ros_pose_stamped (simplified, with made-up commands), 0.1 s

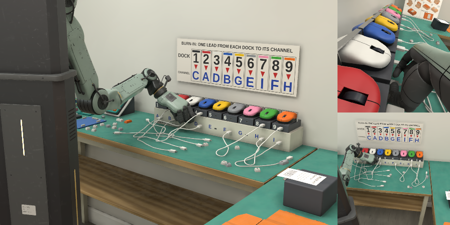R 552 -363 37, 30 -29 -91, -60 -80 6, 5, tips 19 39 129, 24 72 132, 8 54 76, -13 52 67. Base. Camera -1298 -672 552, 95 20 -24, 21 -98 0
pose: {position: {x: 0.5522, y: -0.3627, z: 0.0370}, orientation: {x: 0.929, y: -0.303, z: 0.190, w: 0.092}}
gripper: {position: 0.0053}
thumb: {thumb_x: 0.0194, thumb_y: 0.0386, thumb_z: 0.1286}
index: {index_x: 0.0238, index_y: 0.0723, index_z: 0.1315}
middle: {middle_x: 0.0084, middle_y: 0.0537, middle_z: 0.0761}
ring: {ring_x: -0.0133, ring_y: 0.0521, ring_z: 0.0674}
base: {forward: 0.0000, left: 0.0000, turn_left: 0.000}

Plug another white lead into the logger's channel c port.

pose: {position: {x: 0.5477, y: -0.3566, z: 0.0608}, orientation: {x: 0.933, y: -0.295, z: 0.185, w: 0.088}}
gripper: {position: 0.0114}
thumb: {thumb_x: 0.0195, thumb_y: 0.0340, thumb_z: 0.1287}
index: {index_x: 0.0233, index_y: 0.0743, index_z: 0.1315}
middle: {middle_x: 0.0084, middle_y: 0.0534, middle_z: 0.0763}
ring: {ring_x: -0.0133, ring_y: 0.0522, ring_z: 0.0674}
base: {forward: -0.0002, left: 0.0000, turn_left: 0.000}
